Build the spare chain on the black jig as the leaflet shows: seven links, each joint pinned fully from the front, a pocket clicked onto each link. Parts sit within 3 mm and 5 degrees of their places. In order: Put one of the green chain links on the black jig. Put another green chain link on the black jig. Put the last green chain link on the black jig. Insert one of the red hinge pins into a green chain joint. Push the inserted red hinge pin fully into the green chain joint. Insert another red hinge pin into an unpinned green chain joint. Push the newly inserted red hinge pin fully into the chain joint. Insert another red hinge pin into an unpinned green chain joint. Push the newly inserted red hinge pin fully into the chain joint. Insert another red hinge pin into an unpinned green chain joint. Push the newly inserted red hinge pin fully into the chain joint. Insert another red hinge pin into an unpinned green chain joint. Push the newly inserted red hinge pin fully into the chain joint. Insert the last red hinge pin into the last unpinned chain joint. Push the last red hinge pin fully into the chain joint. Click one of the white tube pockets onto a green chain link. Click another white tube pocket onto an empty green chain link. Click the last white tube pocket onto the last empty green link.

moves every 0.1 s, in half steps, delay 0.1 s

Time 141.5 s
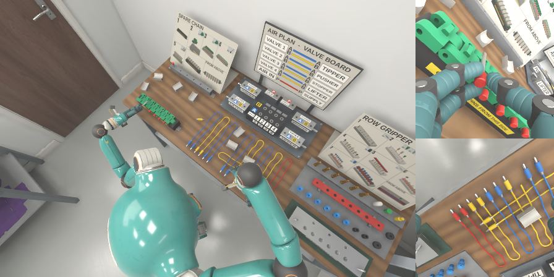C568 R519704276500600500465500594126t500425646i512574647m488574647e546672211 L385740384567522571565436458001t500509645i512491647m488491647e380770291

L475556464536510514500
L489548485517504508500
L497528497
hold
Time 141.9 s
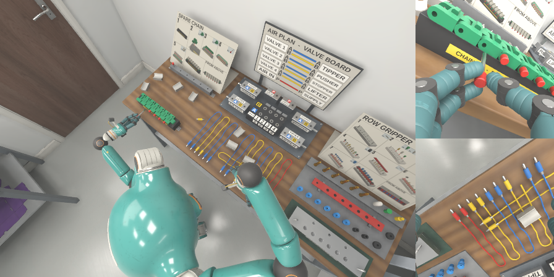C568 R519704276500600500465500594126t500425646i512574647m488574647e546672211 L382750379569514571567450445001t500509645i512491647m488491647e387774286

L500500500
hold
L502496502
L503486507497496503500
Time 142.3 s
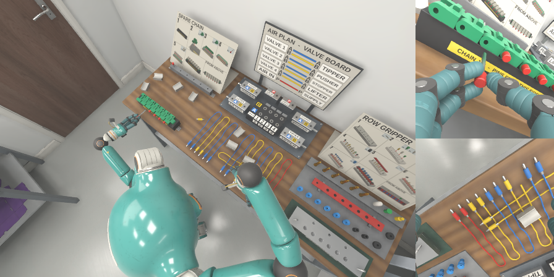C568 R519704276500600500465500594126t500425646i512574647m488574647e546672211 L382750379569515571567450445001t500509645i512491647m488491647e386773286

L504478509495492505500
L505484507
hold
hold
